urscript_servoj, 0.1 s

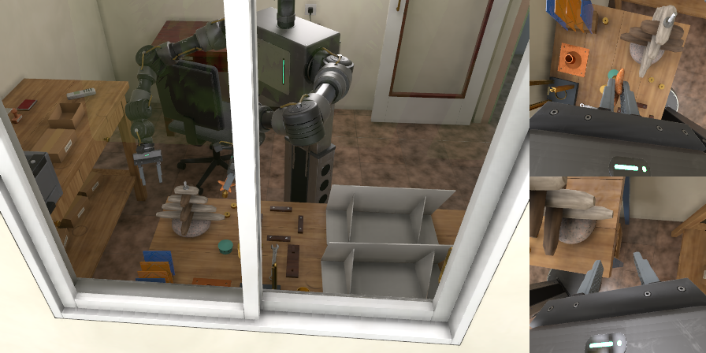R joints 64 44 -98 86 -32 -1 -118, 562 -232 119, 25 49 -84, 88 -47 0, 55. L joints 99 31 -114 129 -60 -29 -46, 475 158 292, 37 -20 -91, -72 -68 -14, 11. Torso joints 915. Base. Camera 1187 1139 1323, -52 -57 -64, -74 68 -1
servoj([1.1228, 0.7711, -1.7093, 1.5005, -0.5634, -0.0253, -2.0551]) # right
rq_move(129) # right
servoj([1.7193, 0.5459, -1.9835, 2.2560, -1.0430, -0.5010, -0.7995]) # left
rq_move(229) # left
set_torso([0.915])
set_base([0.000, 0.000, 0.0000])

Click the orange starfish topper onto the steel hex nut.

servoj([1.1244, 0.7721, -1.7085, 1.5023, -0.5644, -0.0262, -2.0540]) # right
servoj([1.7448, 0.3805, -1.9312, 2.1186, -1.0830, -0.3363, -0.7221]) # left
rq_move(255) # left
